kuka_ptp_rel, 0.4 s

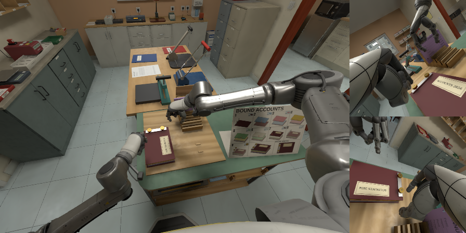R joints 67 57 -86 116 61 -35 20, 588 -99 1050, 1 0 -100, 45 89 0, 27, tips 14 21 134, 16 81 136, 7 47 80, -11 44 71. L joints 8 37 -57 124 -34 -47 65, 501 69 1027, 52 -24 -82, -75 33 -57, 0, tips 22 -48 87, 19 -52 135, 7 -47 80, -11 -43 71. Torso joints 906. Base. Head -10 48. Camera 133 -14 1602, 66 -12 -74, -17 -98 0

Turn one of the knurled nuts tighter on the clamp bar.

R: PTP_REL {A1 -3.15, A2 10.46, A3 4.57, A4 11.90, A5 -8.42, A6 -6.06, A7 14.96}
L: PTP_REL {A1 -3.93, A2 11.13, A3 3.78, A4 9.70, A5 2.74, A6 0.81, A7 1.88}
